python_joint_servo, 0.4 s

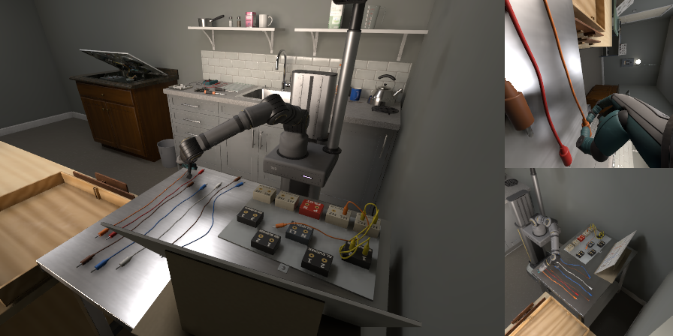R joints -4 61 -46 70 -12 72 53, 424 -303 120, -63 -2 -78, 2 -100 0, 2, tips 15 29 90, 17 49 91, 6 38 52. Torso joints 547. Base. Camera 1100 328 621, -77 -40 -49, -47 88 1
arm.servo_j([-0.068, 1.063, -0.805, 1.216, -0.210, 1.256, 0.926])
arm.gripper.move(0.002)
arm.move_thumb(0.015, 0.029, 0.090)
arm.move_index(0.017, 0.049, 0.091)
arm.move_middle(0.006, 0.038, 0.052)
torso.move(0.547)
base.move(0.000, 0.000, 0.000)

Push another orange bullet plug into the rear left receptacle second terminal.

arm.servo_j([-0.060, 0.790, -0.881, 1.073, -0.256, 1.472, 0.730])
arm.gripper.move(0.000)
arm.move_thumb(0.017, 0.038, 0.086)
arm.move_index(0.017, 0.043, 0.087)
